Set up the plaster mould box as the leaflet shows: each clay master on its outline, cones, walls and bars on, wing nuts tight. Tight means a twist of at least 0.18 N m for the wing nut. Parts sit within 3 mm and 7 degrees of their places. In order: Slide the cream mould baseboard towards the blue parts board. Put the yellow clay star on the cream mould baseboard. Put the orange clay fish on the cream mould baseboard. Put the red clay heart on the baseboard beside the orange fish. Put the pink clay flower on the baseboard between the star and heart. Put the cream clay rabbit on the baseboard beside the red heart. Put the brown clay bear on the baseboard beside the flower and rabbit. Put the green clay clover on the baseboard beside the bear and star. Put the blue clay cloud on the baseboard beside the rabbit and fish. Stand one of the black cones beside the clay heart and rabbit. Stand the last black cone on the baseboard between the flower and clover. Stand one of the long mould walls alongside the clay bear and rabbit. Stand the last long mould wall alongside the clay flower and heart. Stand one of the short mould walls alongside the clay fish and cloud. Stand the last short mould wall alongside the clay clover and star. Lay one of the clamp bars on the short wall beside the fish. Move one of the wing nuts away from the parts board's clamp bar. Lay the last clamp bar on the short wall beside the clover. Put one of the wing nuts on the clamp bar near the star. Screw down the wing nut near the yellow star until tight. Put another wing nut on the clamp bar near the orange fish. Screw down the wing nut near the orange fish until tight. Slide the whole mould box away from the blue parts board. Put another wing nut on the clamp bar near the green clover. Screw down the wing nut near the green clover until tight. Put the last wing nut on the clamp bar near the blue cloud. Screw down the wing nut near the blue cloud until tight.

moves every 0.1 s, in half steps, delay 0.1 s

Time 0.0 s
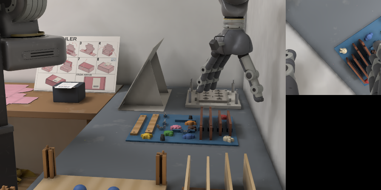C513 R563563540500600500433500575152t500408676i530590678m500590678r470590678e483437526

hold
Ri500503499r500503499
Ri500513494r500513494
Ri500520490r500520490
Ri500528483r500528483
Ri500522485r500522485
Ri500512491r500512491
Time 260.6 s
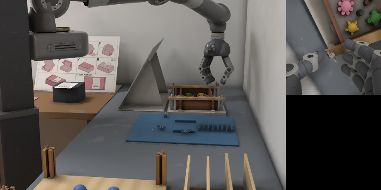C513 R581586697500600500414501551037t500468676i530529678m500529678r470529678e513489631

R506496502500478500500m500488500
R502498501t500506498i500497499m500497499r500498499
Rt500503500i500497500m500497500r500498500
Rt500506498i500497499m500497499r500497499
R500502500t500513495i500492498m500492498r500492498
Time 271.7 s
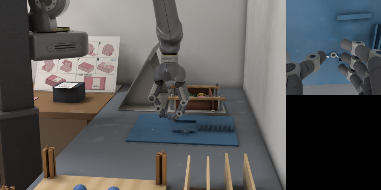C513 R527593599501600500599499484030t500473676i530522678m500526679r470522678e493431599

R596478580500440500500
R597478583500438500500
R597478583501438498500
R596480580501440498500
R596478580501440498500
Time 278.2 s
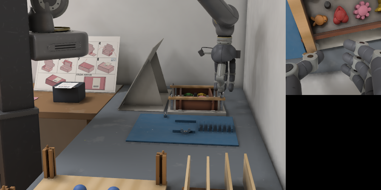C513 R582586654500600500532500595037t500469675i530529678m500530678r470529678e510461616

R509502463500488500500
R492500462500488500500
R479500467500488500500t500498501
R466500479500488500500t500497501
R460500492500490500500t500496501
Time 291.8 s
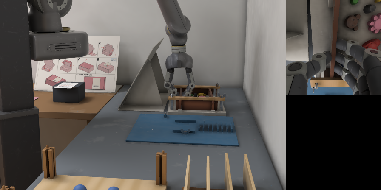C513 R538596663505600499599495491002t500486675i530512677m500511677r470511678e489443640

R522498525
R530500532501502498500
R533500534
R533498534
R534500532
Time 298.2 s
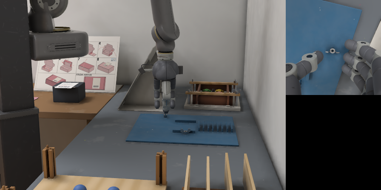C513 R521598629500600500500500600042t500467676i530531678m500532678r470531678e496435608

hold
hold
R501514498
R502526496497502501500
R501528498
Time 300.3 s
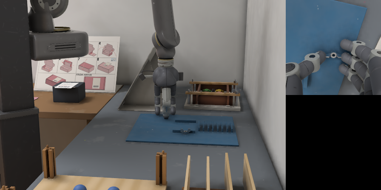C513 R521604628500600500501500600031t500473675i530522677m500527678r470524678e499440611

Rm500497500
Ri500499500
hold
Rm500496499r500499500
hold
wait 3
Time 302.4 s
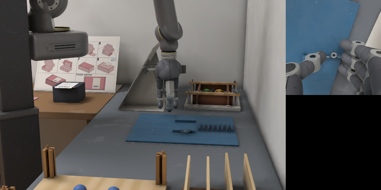C513 R527595635501600500491500600030t500473675i530522678m500527678r470523678e496435607

R571448582501468503500
R570452591501466503500
R567456598502464501500
R564468605502464501500
R560480610502464501500
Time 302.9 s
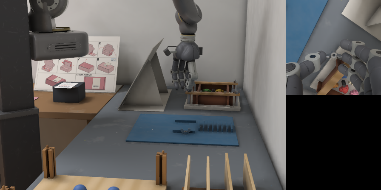C513 R546582661498600501459498591030t500473675i530522678m500527678r470523678e501442610

R552492613502462501500
R546500617503460499500
R535502621504462500500
R530502624504462500500
R522502622503464499500
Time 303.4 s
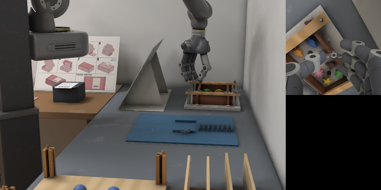C513 R558581694495600502429495570030t500473675i530522678m500527678r470523678e507461627

R515502619503466499500
R509502608503468499500
R505500596504472500500
R503500575505480498500
R500500550503486497500
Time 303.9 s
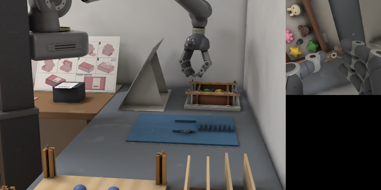C513 R560582720494600502413493549030t500473675i530522678m500527678r470523678e504479645

R502500527501492498500
R502500510
R501500503
R500498500
hold
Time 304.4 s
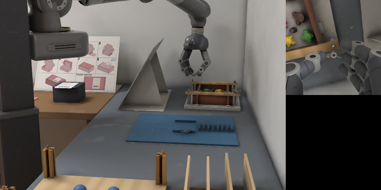C513 R560582725494600503411494544030t500473675i530522678m500527678r470523678e501487652

hold
R497506492
R492512488501500498500
R493512491
R500508496
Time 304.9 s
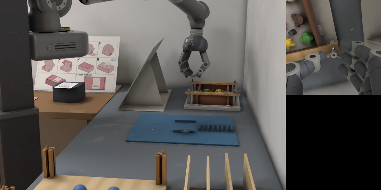C513 R559584724495600503411495544030t500473675i530522678m500527678r470523678e502483649

R500506500
R500506500
R500506500
R500504500
R500504500
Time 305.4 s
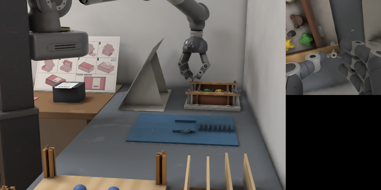C513 R559585724495600503411494544030t500473675i530522678m500527678r470523678e502485650

R500504500
hold
Rt500502500m500495499
hold
hold
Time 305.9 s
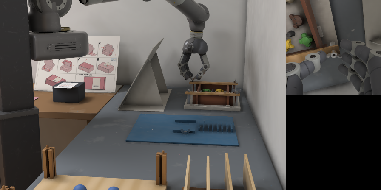C513 R559586724495600503411494544030t500473676i530522678m500526678r470523678e502485650

R499502497
R499504497
R500504500
R500504500
R500502500
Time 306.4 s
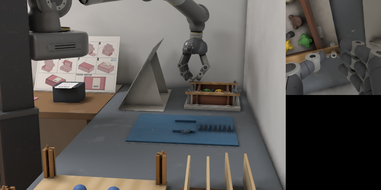C513 R559587724495600503411494544030t500473676i530522678m500526678r470523678e502485650

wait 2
Ri500499500m500496499
Rt500501500m500499500
Rt500499500i500501500m500501500r500501500
Rt500497500i500503500m500502500r500503500
R500500500t500496500i500505500m500503500r500504500
Rm500503500r500504500
Ri500504500r500503500
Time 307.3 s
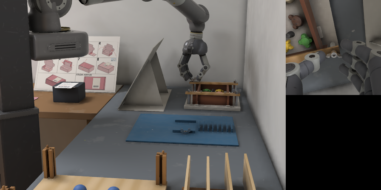C513 R559587724495600503411494544035t500471676i530524678m500529679r470525678e502485650

Ri500504500m500500499r500502500
R500500500498500499500m500499499r500502500
R497498501496500494500
R492496499495498491500m500499500
R486494487
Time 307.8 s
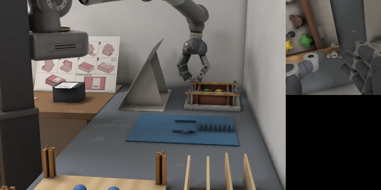C513 R559587724497600502410497544037t500469676i530529678m500530678r470528678e502485650

R480496476499500497500
R470498483500502500500e506462475
R460498498500502500500
R460500513500502500500
R466500525500502500500
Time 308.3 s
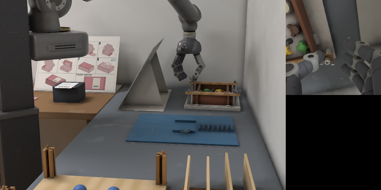C513 R551586721500600500411500545037t500469676i530529678m500529678r470529678e502473646

R478500532
R489498537499502502500
R500500535499502502500
R514502534500502500500
R528502525
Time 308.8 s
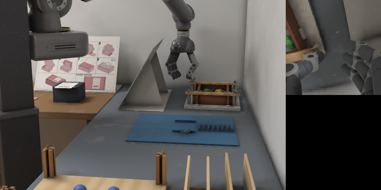C513 R547586730500600500412500547037t500469676i530529678m500529678r470529678e498480654

R538502514501502498500
R538500497
R533500484500502500500t500498500
R523500471
R511502463500502500500t500497501
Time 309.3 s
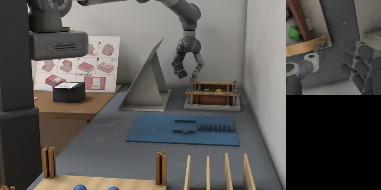C513 R556586730500600500412500548035t500471675i530529678m500529678r470529678e498487655

R497500462t500496501
R482500466500502500500t500496501
R468500478
R459500494500502500500
R461500510500504500500
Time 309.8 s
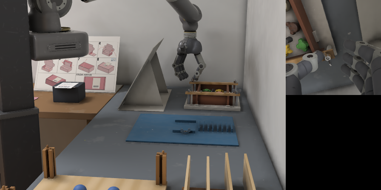C513 R552586722501600500413500550040t500466676i530529678m500529678r470529678e501475648

R468500523t500502500
R481500533499502502500
R494500539t500504499
R510500539502502501500t500505499
R528500531t500504499
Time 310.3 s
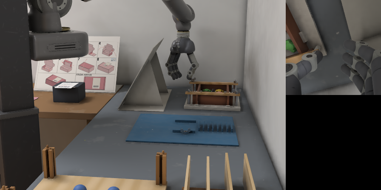C513 R547586730500600500415500552039t500467676i530529678m500529678r470529678e498479654

R537502516t500503499
R539500501500502500500t500501500
R534500486
R529502473t500498501
R517502464501502498500t500496501
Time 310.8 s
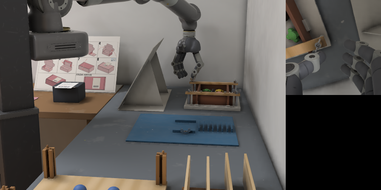C513 R555586731500600500415500553033t500473675i530529678m500529678r470529678e498488656

R501500461t500495501
R483498464500502500500t500495501
R470500474t500495501
R463500489499502502500e503468482
R462500503499504502500e499480493
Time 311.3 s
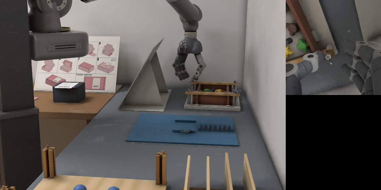C513 R553587723500600500416500554039t500467676i530529678m500529678r470529678e501476648

R468500519t500501500
R475500533500502500500
R491502537t500504499
R503502538500502500500t500505499
R523500534t500505499
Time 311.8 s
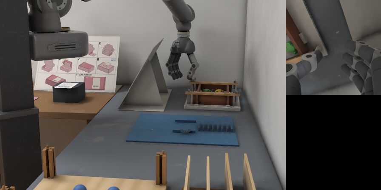C513 R547587729500600500418500557040t500466676i530529678m500529678r470529678e498479654

R534500523
R541500506500502500500
R538500492
R532502477
R520500467501502498500t500497501
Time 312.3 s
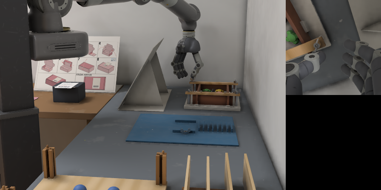C513 R555587732500600500419500558033t500472675i530529678m500529678r470529678e497489657

R506500461
R490500463502502501500t500496501
R473500471t500495501
R464500483499502502500t500496501
R461502501
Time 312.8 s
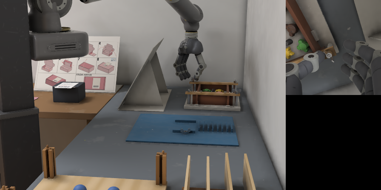C513 R555587724500600501419500559037t500469676i530529678m500529678r470529678e501479650

R463502515500504500500
R473502528t500502500
R485500535
R501502539499502502500t500504499
R519502538t500505499
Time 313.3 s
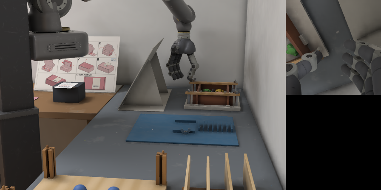C513 R547587729500600500421500561040t500465677i530529678m500529678r470529678e498479654

R532502527t500504499
R539500510501502498500
R540500493t500501500
R534502482t500499500
R521502470500502500500
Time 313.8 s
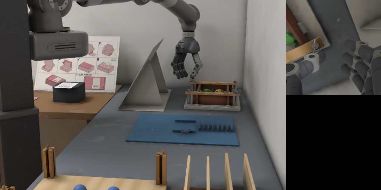C513 R555587733500600500422500563034t500472675i530529678m500529678r470529678e496490658

R509502463t500497501
R494500463500502500500t500496501
R484498467t500495501
R491492481t500496501
R507488494t500497500
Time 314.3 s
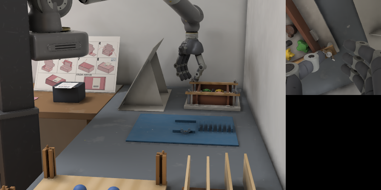C513 R556587724500600500423500564037t500469676i530529678m500529678r470529678e500480651

R508492501t500499500
Rt500501500
hold
hold
R504496500500482500500t500504500i500496500m500496500r500496500
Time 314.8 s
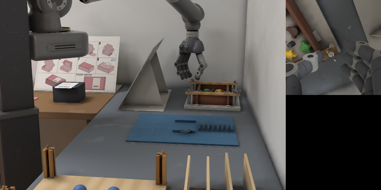C513 R557586724500600500423500564037t500468676i530529678m500529678r470529678e500481651

R507494499500464500500t500512500i500489500m500488500r500489500
R505494498500474500500t500512500i500489500r500489500
Rt500504499i500499500m500498500r500499500
Rt500511496i500495498m500495498r500495498
Rt500503499i500499500m500498500r500499500
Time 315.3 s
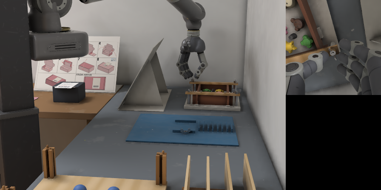C513 R558585724500600500413500550018t500479675i530521678m500520678r470521678e501481651

R500502500t500510497i500494499m500493499r500494499
R500504500t500515495i500492498m500491498r500492498
R500508500t500498502i500499501m500500501r500499501
R500512500t500500501i500499500m500499500r500499500
R500510500t500491504i500503502m500504502r500503502
